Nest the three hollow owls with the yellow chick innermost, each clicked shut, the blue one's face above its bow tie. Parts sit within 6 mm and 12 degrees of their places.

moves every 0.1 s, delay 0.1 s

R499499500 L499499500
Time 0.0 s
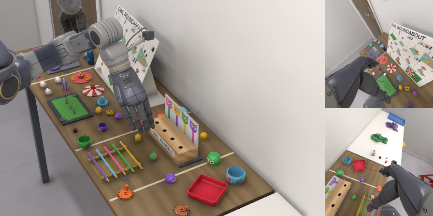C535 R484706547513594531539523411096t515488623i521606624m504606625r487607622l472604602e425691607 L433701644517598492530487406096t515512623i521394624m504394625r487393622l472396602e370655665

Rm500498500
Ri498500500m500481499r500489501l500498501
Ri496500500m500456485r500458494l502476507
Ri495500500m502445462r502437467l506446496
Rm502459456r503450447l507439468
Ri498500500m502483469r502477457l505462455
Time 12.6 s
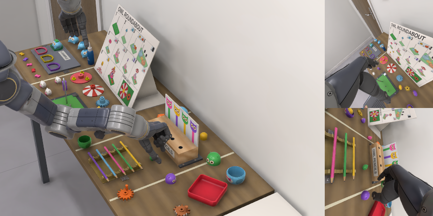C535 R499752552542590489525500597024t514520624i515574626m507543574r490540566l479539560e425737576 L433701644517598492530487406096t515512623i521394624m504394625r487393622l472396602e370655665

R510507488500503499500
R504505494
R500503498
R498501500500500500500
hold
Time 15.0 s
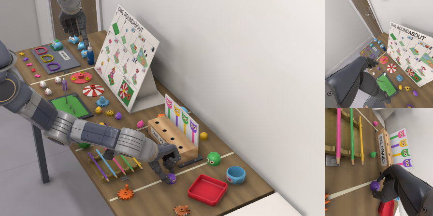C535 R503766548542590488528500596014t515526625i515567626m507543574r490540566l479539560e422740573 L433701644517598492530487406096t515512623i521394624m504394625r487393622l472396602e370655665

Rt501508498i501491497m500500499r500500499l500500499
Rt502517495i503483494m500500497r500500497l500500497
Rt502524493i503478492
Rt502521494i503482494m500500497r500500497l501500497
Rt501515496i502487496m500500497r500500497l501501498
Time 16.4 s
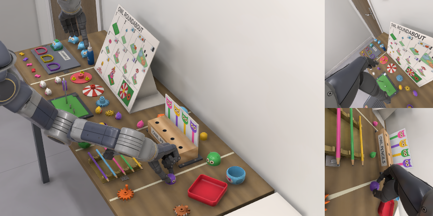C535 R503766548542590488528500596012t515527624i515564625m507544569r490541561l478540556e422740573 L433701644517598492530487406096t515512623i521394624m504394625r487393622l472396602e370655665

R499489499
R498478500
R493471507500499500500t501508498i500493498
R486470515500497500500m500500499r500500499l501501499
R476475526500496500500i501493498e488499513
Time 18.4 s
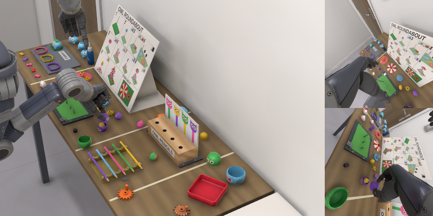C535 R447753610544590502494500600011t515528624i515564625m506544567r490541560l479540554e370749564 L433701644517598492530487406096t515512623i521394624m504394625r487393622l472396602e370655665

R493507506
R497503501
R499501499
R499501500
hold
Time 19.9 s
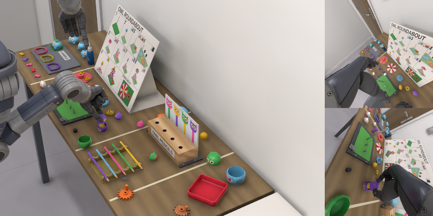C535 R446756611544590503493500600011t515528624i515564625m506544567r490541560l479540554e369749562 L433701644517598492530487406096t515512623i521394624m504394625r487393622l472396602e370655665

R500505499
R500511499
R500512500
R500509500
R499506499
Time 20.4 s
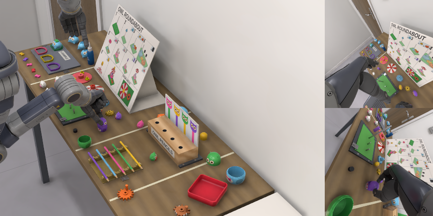C535 R446760611544590503493500600011t515528624i515564625m506544567r490541560l479540554e367749559 L433701644517598492530487406096t515512623i521394624m504394625r487393622l472396602e370655665

R499505499
R499506500
R499507500
hold
Rt503510498i501491498
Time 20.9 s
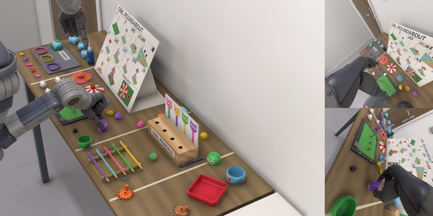C535 R446762611544590503493500600012t513527624i515565625m506544567r490541560l479540554e365748559 L433701644517598492530487406096t515512623i521394624m504394625r487393622l472396602e370655665

Rt504511498i502489498
Rt504512497i502488497
R500505499t504513497i502487497
R500505499t504514496i502486496e505504489
Rt504515496i502485496r500500499e512508479
Rt504517496i502484495m500501499l500500499e515509477
Rt504517496i503483495e515508478
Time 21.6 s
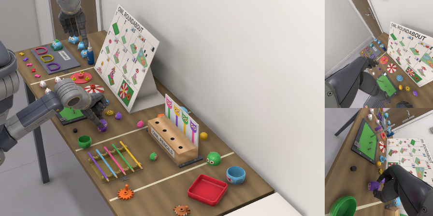C535 R446762611545589504493500600012t514527624i515565625m506544567r490541560l479540554e369751552 L433701644517598492530487406096t515512623i521394624m504394625r487393622l472396602e370655665

R500503500t505518495i503482494m500501499r499501499e516507481
R501493500500500500500t505519495i503481494m500500499r499501498l500501499
R500483500500501500500t505520494i503480493m500500498
R497477496500503501500t502515496i502485496e563504455
R494475491500506501500i502486496l500500499e565498456
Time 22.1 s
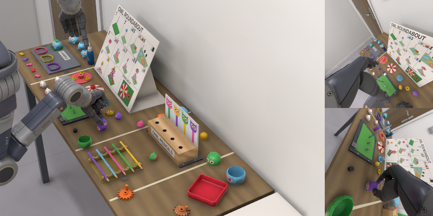C535 R446757611544590503494500600008t517530624i515562625m506544565r490542558l478541553e388754537 L433701644517598492530487406096t515512623i521394624m504394625r487393622l472396602e370655665

R492479490500509500500t499509498i501492498m500500499r500501499e532497481
R490488487500513500500l500500499e490500504
R489491486500515500500m500501499r500501499e483501503
R488492483500519500500t500511497i501490497e508497484
R486497477500523500500t501513496i502488496r500500499e523493470
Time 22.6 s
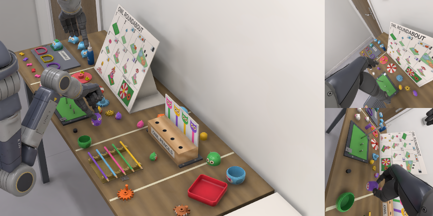C535 R442749604543590493517500599009t516529624i515563625m506545563r490543557l478541552e395753530 L433701644517598492530487406096t515512623i521394624m504394625r487393622l472396602e370655665

R485501475500525500500t501515495i502486495e518493475
R485503477500523500500e511495486
R486504482500519500500t501516495i503485495e509497492
R489506487500514500500t501515496m500499501r500500501
R493507492500509501500t500505499i501494498m500499502l501500501
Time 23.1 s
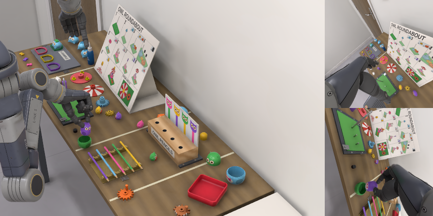C535 R435750592538590477554499584000t516540621i517552622m506545563r490543556l478541551e403750520 L433701644517598492530487406096t515512623i521394624m504394625r487393622l472396602e370655665

R497505496t500504499i500495498
R499503499t499495503i499505503m500499510r500497509l501498508
Rt499496503m500499510
Rt499498503i499503503
Rt500503501i500499501
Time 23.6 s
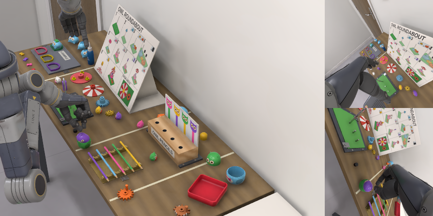C535 R434752590535590475559500581000t515536624i517556625m506543573r490540565l479539559e404750519 L433701644517598492530487406096t515512623i521394624m504394625r487393622l472396602e370655665

Rt500503500
R500499501500498499500t500490500i499510500
R502497503499494498500t500480500i499520500
R504496505499490498500
R505496506498486497500
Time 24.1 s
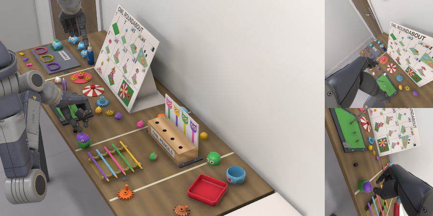C535 R435751592538589476553500585015t515526625i516569626m506543574r490540566l479539559e404749518 L433701644517598492530487406096t515512623i521394624m504394625r487393622l472396602e370655665

R504497505498484496500
R503497503498483496500
R502497502499482495500t500499500e516484475
R501498501499482495500
R500499500499482496500
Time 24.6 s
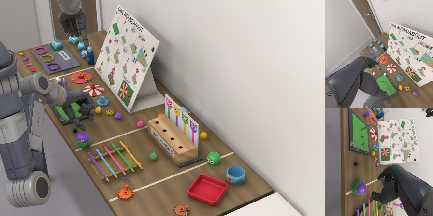C535 R438750594551585487525500597025t515519625i515575626m506543574r490540566l479539559e411743507 L433701644517598492530487406096t515512623i521394624m504394625r487393622l472396602e370655665

R499500499500482496500e514474468
R498500498500483495500
R497501497500483495500
R496501496501482495500
R495502495501482496500
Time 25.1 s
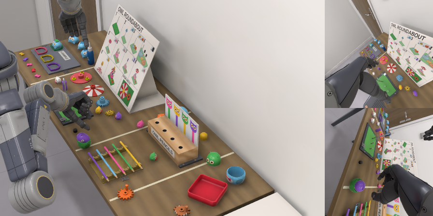C535 R438750594560580505491500600025t515519625i515575626m506543574r490540566l479539560e416726490 L433701644517598492530487406096t515512623i521394624m504394625r487393622l472396602e370655665

R494502495501482496500e499464472
R494503494501482495500e494466476
R493503493502483496500e495463477
R492504491502483496500e488468480
R492505491502484496500e475484485
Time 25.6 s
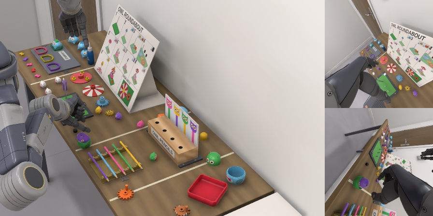C535 R435751591561575527459500591025t515519625i515575626m506543574r490540566l479539560e413707476 L433701644517598492530487406096t515512623i521394624m504394625r487393622l472396602e370655665

R492504491502486497500e469496490
R492503493501489498500e475500494
R494502494501492498500e482500496
R495501497501495499500e489500498
Re496501500
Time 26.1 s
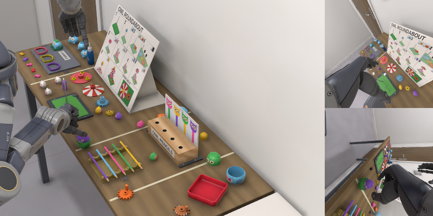C535 R432753588557571541442500581025t515519625i515575626m506543574r490540566l479539560e400706473 L433701644517598492530487406096t515512623i521394624m504394625r487393622l472396602e370655665

hold
hold
hold
R499508500e495507502
R499515500t500505500i500495500e489514504
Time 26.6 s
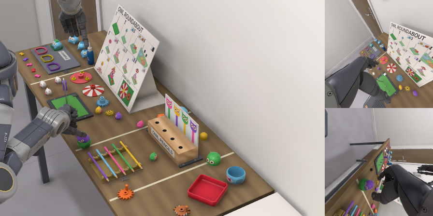C535 R431755588557571542441500581025t515519625i515575626m506543574r490540566l479539560e399707473 L433701644517598492530487406096t515512623i521394624m504394625r487393622l472396602e370655665

R499515500t500506500e489514504
R499512500500499500500i500494500e492511504
R499507500t500505500i500494500e493508503
Rt500505500i500494500e493507503
Rt500505500i500497500
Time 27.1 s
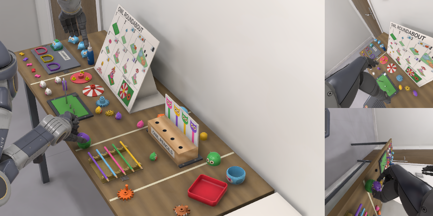C535 R431760588556571542440500580015t515525625i515568626m506543574r490540566l479539560e394713475 L433701644517598492530487406096t515512623i521394624m504394625r487393622l472396602e370655665

Rt500505498i500494498m500500499e493506503
Rt501511497i501487496m500500497r500501498l500500497
Rt502517495i503482494r500500497l501500497e492507503
Ri503484495m500500497r500500497
Rt502518495i503484495m500500497r500500497l501501498
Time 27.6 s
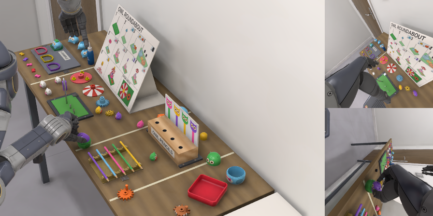C535 R431760588556571542440500580013t515526624i516566625m507543571r490540563l479539557e390715476 L433701644517598492530487406096t515512623i521394624m504394625r487393622l472396602e370655665

Rm500500497r500500497l501500498
Rm500500497l500500498
R499499500m500500497r500500497l500500498
R499494500e497504503
R499489501498500502500m500500497r500501497l500501498e495511505
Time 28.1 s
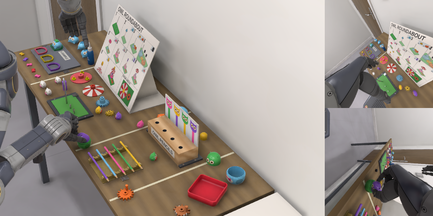C535 R431759588556571542440500580013t515527624i516566625m507544567r490540559l479540554e390716476 L433701644517598492530487406096t515512623i521394624m504394625r487393622l472396602e370655665

R499489501495500506500e501519511
R500491501493500509500e513520513
R501493501492500510500m500501498r500501499l500501499
R501495501492500511500
R501496501491500511500
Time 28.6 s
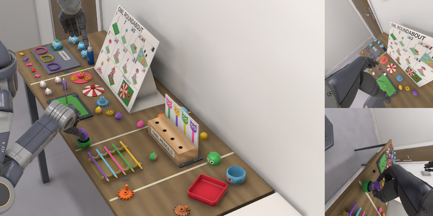C535 R432755588544584533440500580013t515527624i516566625m507544563r490541557l478541552e398725483 L433701644517598492530487406096t515512623i521394624m504394625r487393622l472396602e370655665

R500495501491500511500i501484495m500501499r499501499
R501495502492501511500
R502496503492501511500
R502496503492500511500
R502496503492500511500
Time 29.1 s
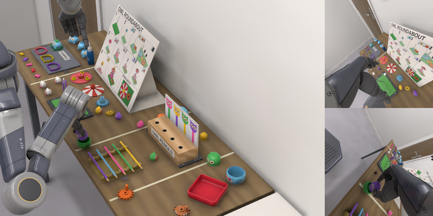C535 R432754588524595518440500580014t515527624i515566625m507545562r489542556l478542551e416728491 L433701644517598492530487406096t515512623i521394624m504394625r487393622l472396602e370655665

R503497503492500510500
R504498504492500510500
R504499504492500510500
R503499504494500508500e519500516
R501499502496500504500e507506512
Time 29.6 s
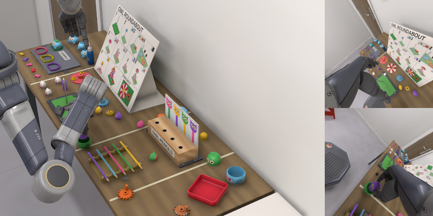C535 R434753590506600504440500580014t515527624i515566625m507545562r489542556l478542551e430726499 L433701644517598492530487406096t515512623i521394624m504394625r487393622l472396602e370655665

R499500500
R499501500500500500500e497505503
R499501500e497505502
hold
hold
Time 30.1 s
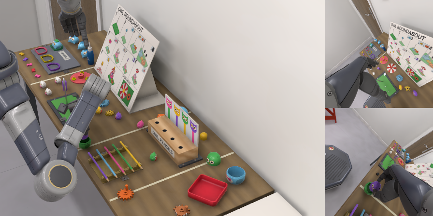C535 R434754590504600503440500580014t515527624i515566625m507545562r489542556l478542551e429728501 L433701644517598492530487406096t515512623i521394624m504394625r487393622l472396602e370655665

R499505500
R499512499
R499514499
R499512500
R499509500
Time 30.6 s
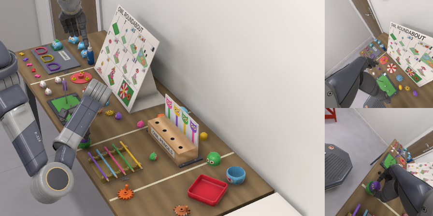C535 R434759590504600503440500580014t515527624i515566625m507545562r489542556l478542551e426730500 L433701644517598492530487406096t515512623i521394624m504394625r487393622l472396602e370655665

R499506500t501513497i502488497
R499503500t500504499i500496499
R499501500t500499500i500501500
Rt500498500i500502500
Rt500497500i500503500
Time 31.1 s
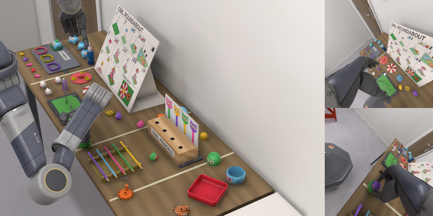C535 R434761590504600503440500580017t515525624i515568625m507545562r489542556l478542551e425731500 L433701644517598492530487406096t515512623i521394624m504394625r487393622l472396602e370655665

Rt500497500i500503500
Rm500500501r500500501l500500501
R499498500i500502500m500499505r500500503
R499490500t500499500m500498507r500499503l501497503
R498483500500502499500m500498508r500498507l500499503
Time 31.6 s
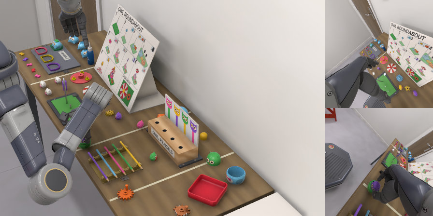C535 R434758590505600503441500580020t515522624i515572625m507544568r490541559l478540554e426730500 L433701644517598492530487406096t515512623i521394624m504394625r487393622l472396602e370655665

R498484500500508496500m500500506l501497504
R499489500500513494500m500500504l501499505
R499494500501509496500r500500502e484515506
R499498500501503499500m500500502r500500502e479527518
Re479528524
